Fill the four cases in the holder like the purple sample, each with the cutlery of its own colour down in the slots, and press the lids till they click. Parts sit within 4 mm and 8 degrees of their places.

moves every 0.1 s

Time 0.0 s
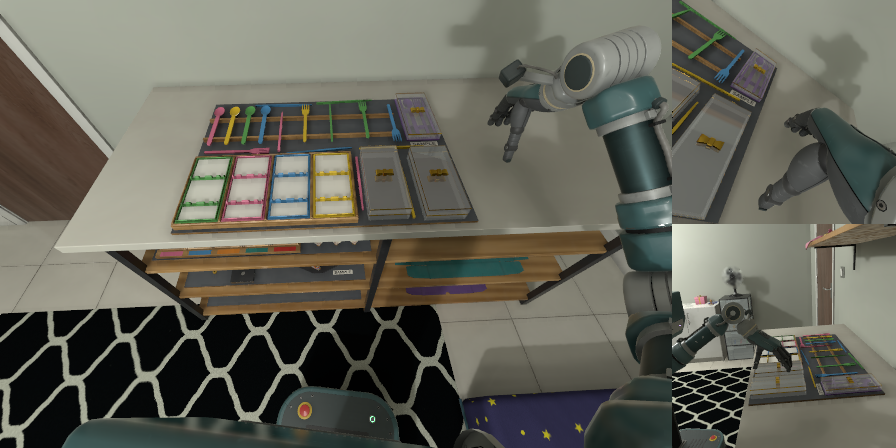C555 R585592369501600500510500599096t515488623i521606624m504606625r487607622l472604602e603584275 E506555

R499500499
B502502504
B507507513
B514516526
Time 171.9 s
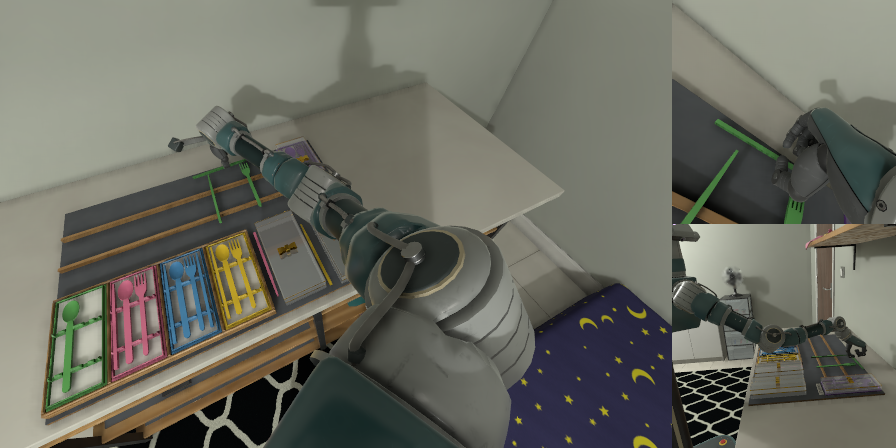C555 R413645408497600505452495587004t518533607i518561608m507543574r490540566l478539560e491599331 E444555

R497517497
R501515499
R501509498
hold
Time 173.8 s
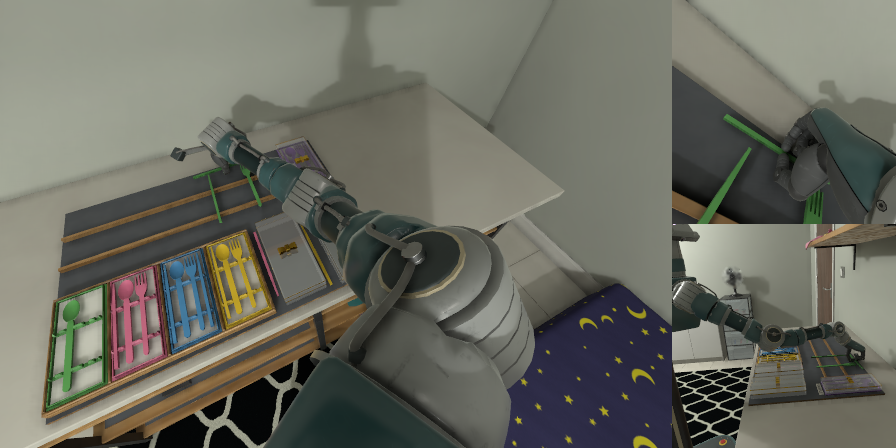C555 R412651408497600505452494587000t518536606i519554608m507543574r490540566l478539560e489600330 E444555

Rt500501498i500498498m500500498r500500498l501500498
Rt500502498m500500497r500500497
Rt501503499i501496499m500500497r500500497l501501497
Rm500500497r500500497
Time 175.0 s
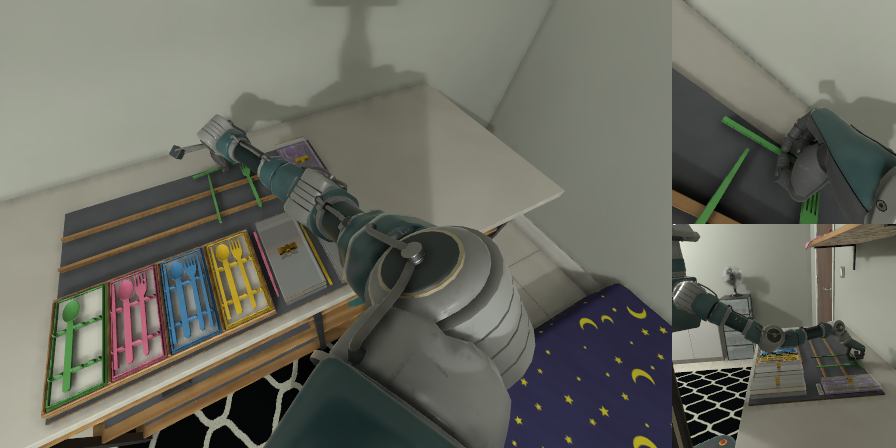C555 R413649408497600505452495587000t518537606i519554608m507544565r490540559l478541552e490600331 E444555

R500481498t501504499r500501499
R501479498
R500485499
R500494499
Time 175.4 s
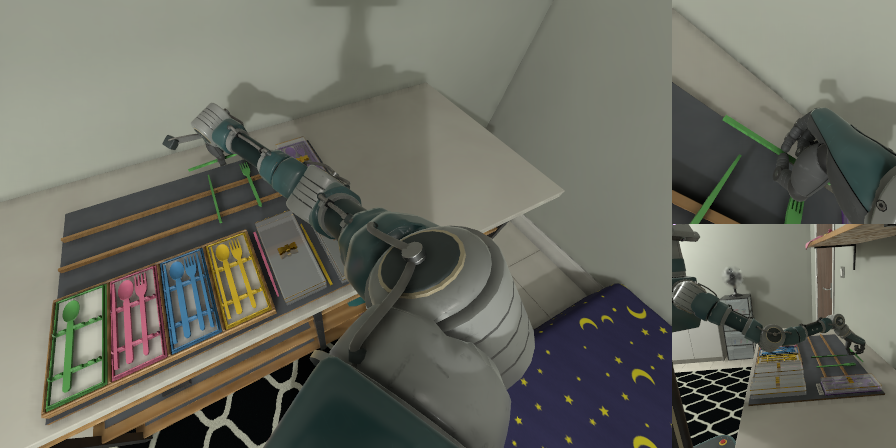C555 R412641408497600505452494587000t518537606i519554608m507544564r490541558l478541552e491599332 E444555

hold
hold
R498497492500497500500e503498503
R495494484500494500500
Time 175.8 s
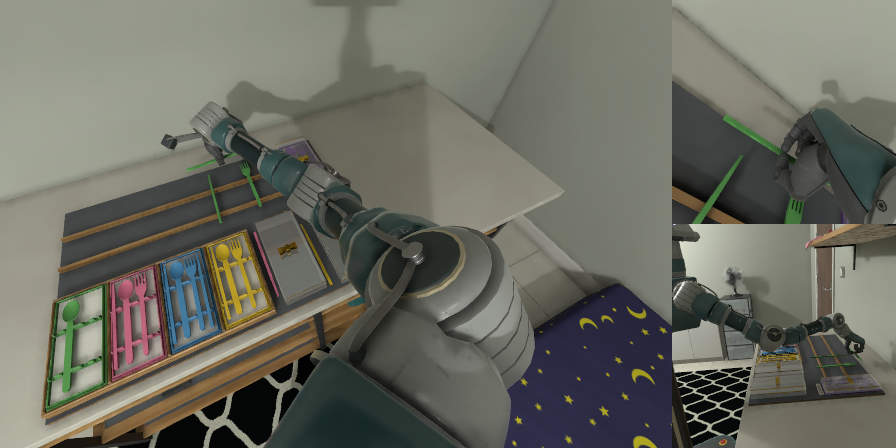C555 R412641406497600505450495586000t518537606i519554608m507544564r490541558l478541552e491598332 E444555

R491493473499491500500
R487493463499488500500
R483494454499485500500
R481494449499483499500
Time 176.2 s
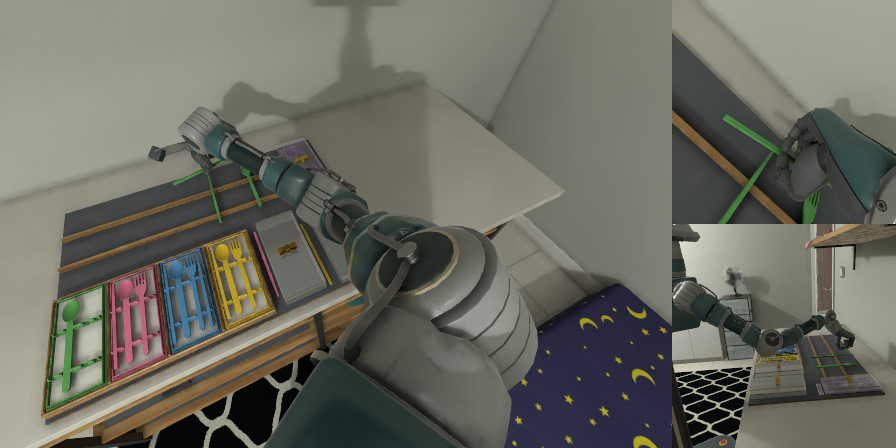C555 R406638391497600503435496576000t518537606i519554608m507544564r490541558l478541552e495602331 E444555

R480496447499482499500
R480496446499482500500
R480497446499482500500
R480497447498482499500
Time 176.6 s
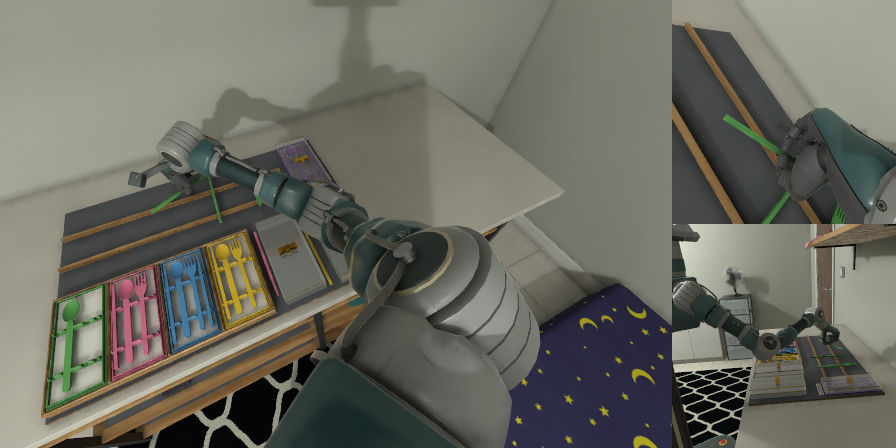C555 R398636370497600502418497557000t518537606i519554608m507544564r490541558l478541552e495607328 E444555

R480497447498481499500
R479497446499481500500
R480498446499482500500e489500495
R480499446499482499500
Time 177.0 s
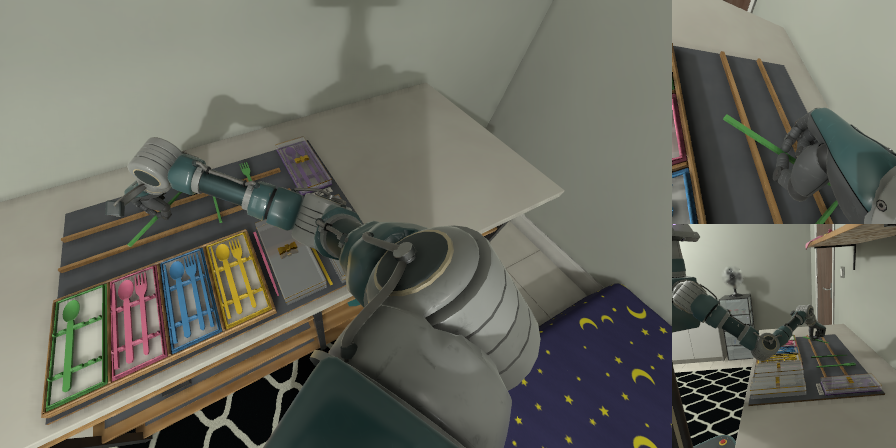C555 R389635348498600499406499534000t518537606i519554608m507544564r490541558l478541552e492608325 E444555

R480498447499482499500
R479499446499482499500
R479500446500482499500
R480501446500482499500t500504498i501496498r500501499
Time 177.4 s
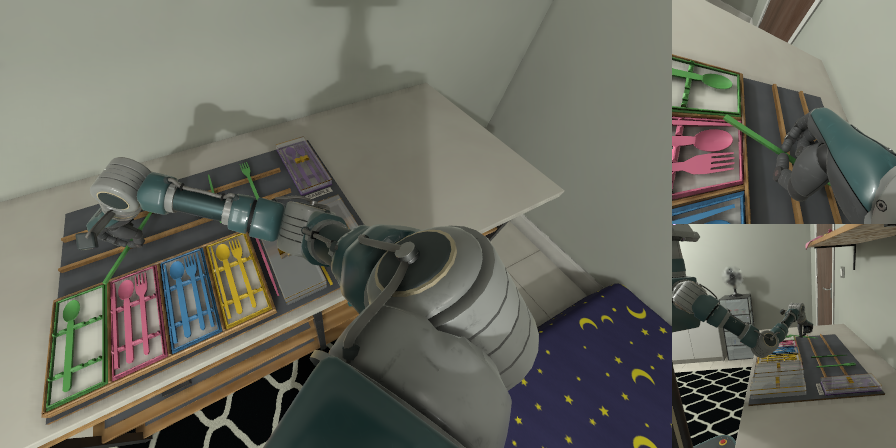C555 R381635327501600499400501509000t518537606i519554608m507544564r490541558l478541552e485609321 E444555

R480500446499482499500
R480501446499482499500
R480502446499482500500
R480503446500482500500
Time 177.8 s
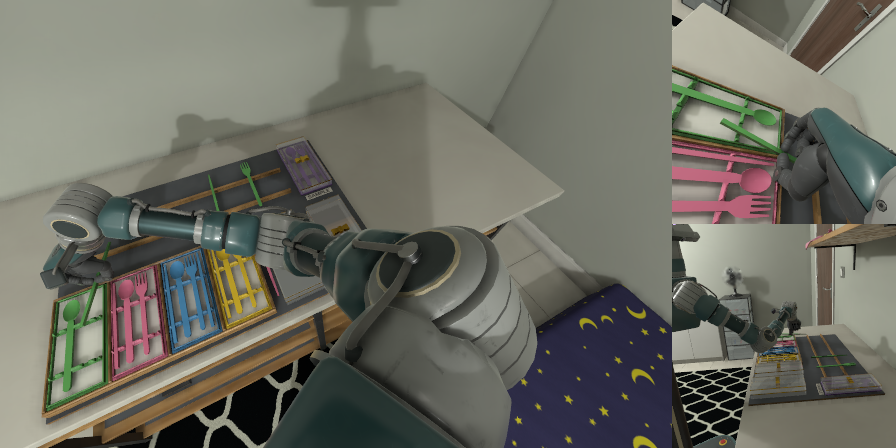C555 R373636305502600498401502484000t518537606i519554608m507544564r490542557l478541552e476608314 E444555

R480504447500482499500
R480505448500482499500
R483507454500484499500
R486509461500487500500
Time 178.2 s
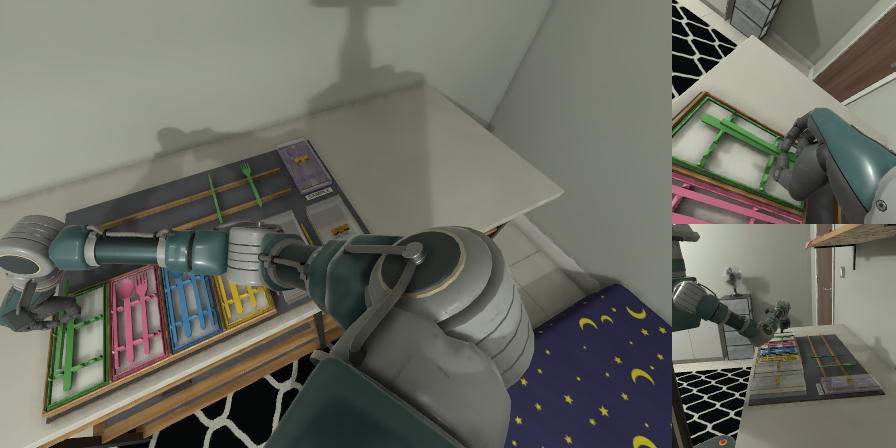C555 R366638286504600499408504461000t518537606i519554608m507544564r490542557l478541552e466605306 E444555

R490510472500491500500
R494511481500494500500
R498508491
hold
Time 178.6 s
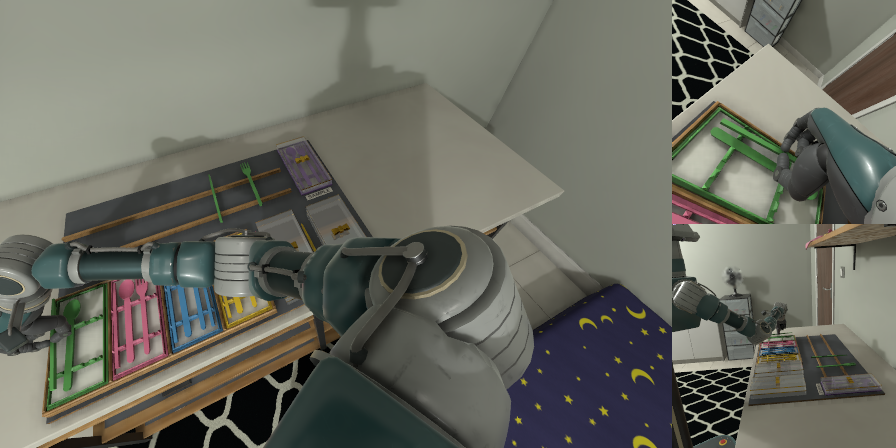C555 R363641280505600499411504454000t518537606i519554608m507544564r490542557l478541552e462604301 E444555

R500501499
hold
hold
R498502496500504500500
R497505492500507500500
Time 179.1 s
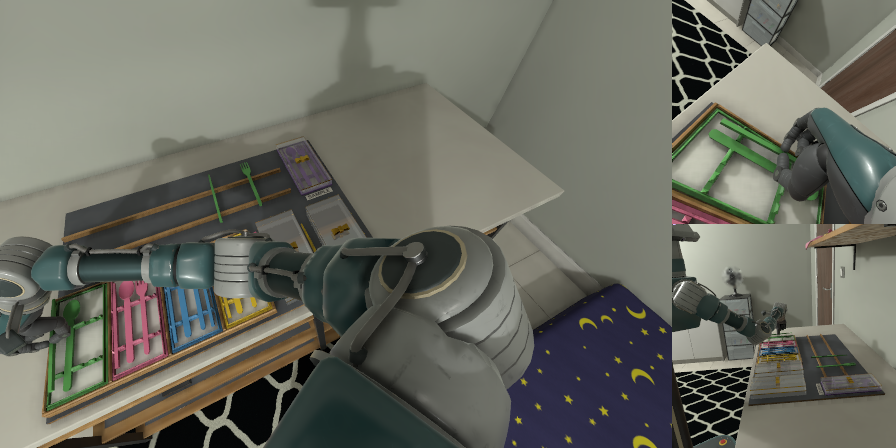C555 R362642279504600499410504457000t518537606i519554608m507544564r490542557l478541552e461604300 E444555

R497508492500506500500e498500498
R499510496e499498502
R500509500e499496505
R501508500e499496504
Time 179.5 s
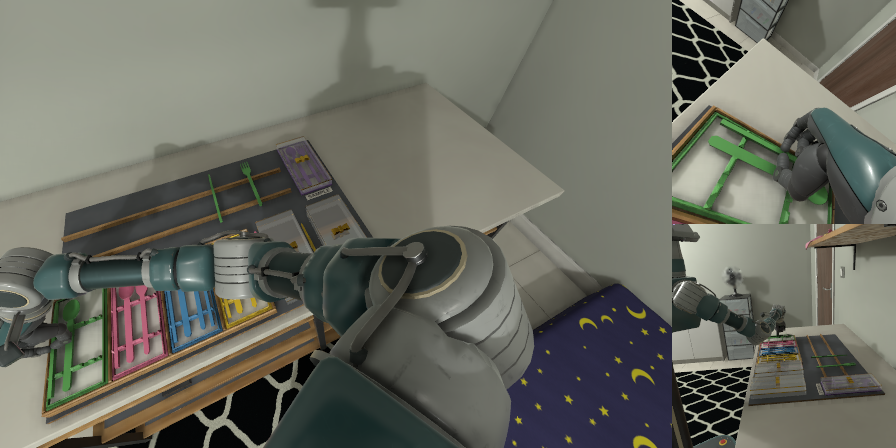C555 R362645278504600499408504461000t518537606i519554608m507544564r490542557l478541552e461605300 E444555

Re499497503
hold
hold
R500502499t500502499i500498499
Rt500501500i500499500
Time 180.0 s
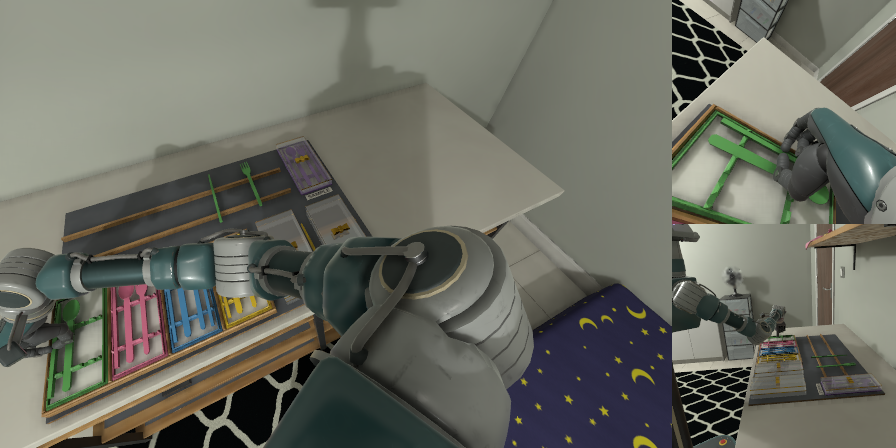C555 R362645278504600499408503461000t518536606i519553608m507544564r490542557l478541552e461604301 E444555

Rt500499500i500501500
Rt500498500i500502500
Rt500497499i500503500
Rt500496501i500504501
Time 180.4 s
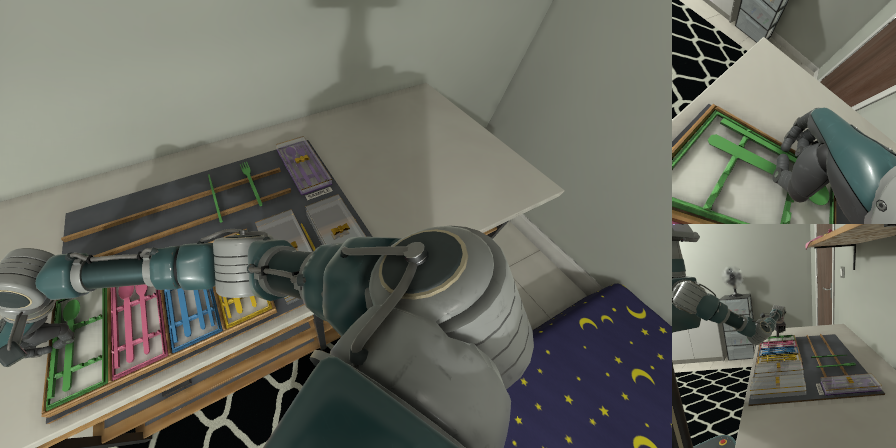C555 R362646278504600499408503461000t518535606i519555607m507544564r490542557l478541552e461604301 E444555

Rt500493502i499509501m500499504r500498502l500500502
Rt500493502i498510500m500500506r500499504l501497503
Rt500494501i498506500m500499507l501498505
Rt500495501i499500500m500500505r500500502l500500503
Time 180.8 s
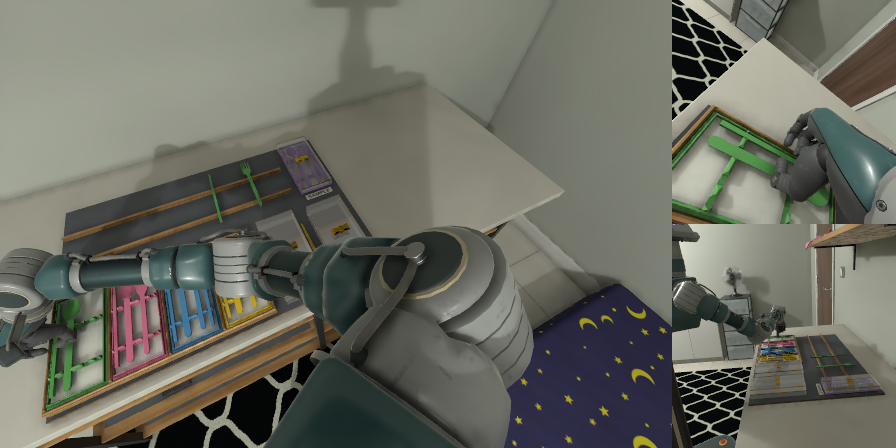C555 R361645278504600499408504461009t518530606i518565608m507544570r490541560l479539555e461604301 E444555

R502498501t500496501i500498500m500500504r500500502l500500502
R504491503r500500502l500500502
R509485512
R517484525500500501500r500500502l500500502
